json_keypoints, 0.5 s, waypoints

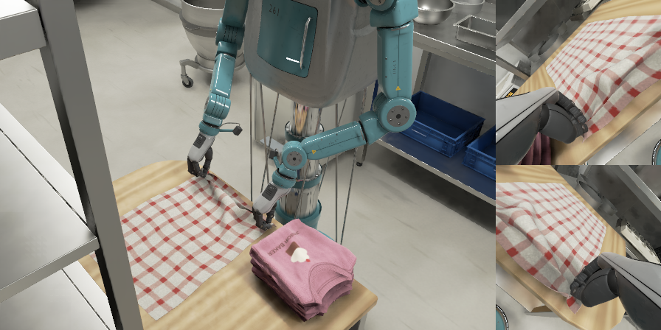R 313 -133 821, -14 1 -99, 99 1 -14, 0, tips 15 47 122, 20 54 124, 4 55 124. L 313 159 820, -14 0 -99, -99 0 14, 0, tips 16 -42 123, 21 -57 125, 4 -55 124. Base. Camera 1049 893 1848, -52 -58 -62, -74 67 0
{"right": {"points": [329.3, -133.8, 940.0, 302.8, -132.9, 822.6, 322.6, -132.7, 819.8], "thumb": [14.9, 46.6, 121.5], "index": [20.2, 53.6, 124.4], "middle": [4.1, 54.8, 124.3]}, "left": {"points": [330.5, 159.4, 938.8, 303.5, 159.2, 821.5, 323.3, 159.2, 818.6], "thumb": [16.1, -42.5, 122.8], "index": [20.9, -56.7, 124.8], "middle": [4.2, -55.2, 124.5]}, "base": [0.0, 0.0, 0.000]}

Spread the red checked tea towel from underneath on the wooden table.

{"right": {"points": [329.2, -134.0, 939.8, 287.2, -133.3, 824.5, 337.7, -132.9, 817.4], "thumb": [15.3, 24.2, 124.2], "index": [21.0, 69.4, 125.3], "middle": [4.0, 69.3, 125.1]}, "left": {"points": [330.3, 159.2, 938.3, 287.4, 159.0, 823.3, 338.7, 159.2, 815.8], "thumb": [14.9, -23.1, 124.5], "index": [21.5, -69.9, 125.5], "middle": [4.1, -70.7, 125.0]}, "base": [-0.1, 0.0, 0.000]}
